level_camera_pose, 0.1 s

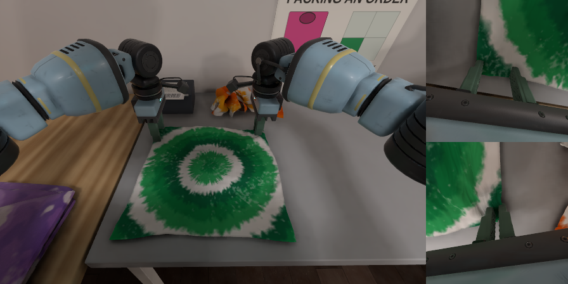R 131 349 440, 0 100 0, -1 0 100, 8. L -157 349 431, 0 100 0, 0 0 -100, 44. Base. Head 0 42. Camera 363, 0 67 74, 100 0 0
R533587360500600500499500600008 L461587358500600500500500400044 B500500500 E500500

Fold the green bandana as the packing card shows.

R533588360500600500499500600005 L461588358500600500500500400044
